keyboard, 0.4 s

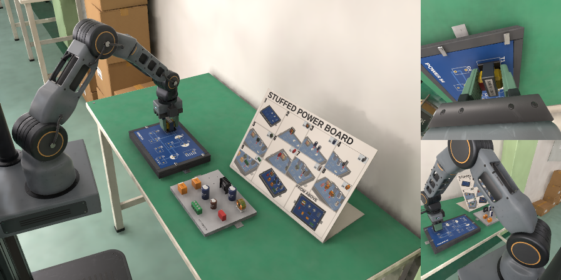R -145 848 1300, 0 100 1, 87 -1 50, 38. Base. Camera 1703, 1 58 82, 100 -1 0

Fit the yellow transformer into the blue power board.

> f4 z11
